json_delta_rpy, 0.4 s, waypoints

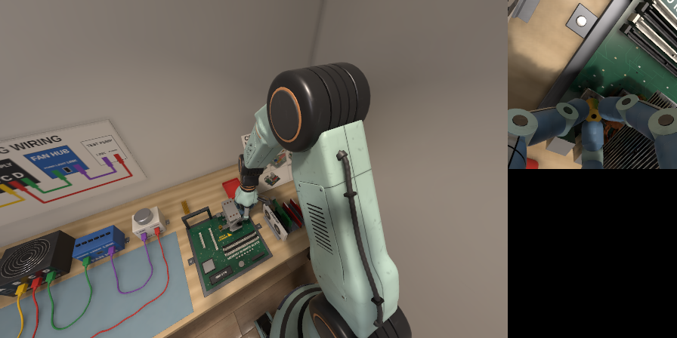R 393 29 65, -6 16 -98, -11 98 17, 9, tips 0 -12 146, 12 7 146, -9 6 146. Base. Camera 43 172 697, 63 -33 -70, -47 -88 0

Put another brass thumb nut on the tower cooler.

{"arm": {"position": {"x": 0.0, "y": 0.0, "z": -8.0}, "rotation": {"roll": -0.1, "pitch": 0.7, "yaw": -3.0}, "grip": 0.00, "thumb": {"thumb_x": 0.0, "thumb_y": 10.2, "thumb_z": -5.1}, "index": {"index_x": -7.9, "index_y": -4.9, "index_z": -4.2}, "middle": {"middle_x": 10.0, "middle_y": -9.0, "middle_z": -7.0}}, "base": {"forward": -0.7, "left": -0.3, "turn_left": 0.0}}
